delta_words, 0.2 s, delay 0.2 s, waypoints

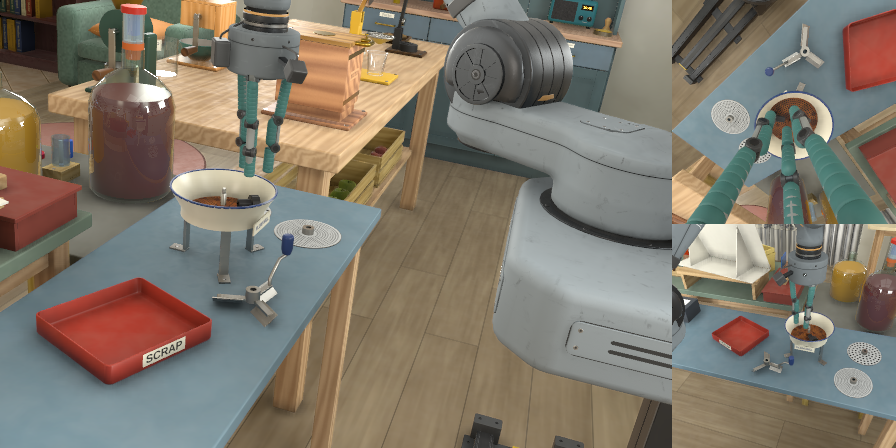R -78 373 1068, 0 100 -1, -21 -1 -98, 27. Camera 550, 5 39 92, 99 -12 0

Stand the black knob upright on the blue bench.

R left 7 down 28 away 34 tipaway 0
